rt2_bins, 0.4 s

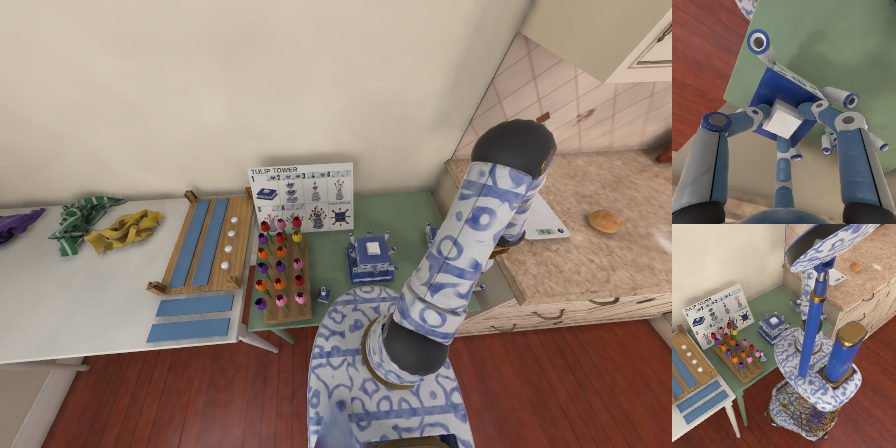R 287 -309 135, 0 0 -100, 100 3 0, 36, tips 0 -25 146, 24 13 146, -23 13 146. Base. Camera 12 146 867, 57 -4 -82, -7 -100 0

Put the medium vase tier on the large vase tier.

0 128 128 137 128 128 128 217 128 128 128 128 128 128 128 128 128 128 128 128
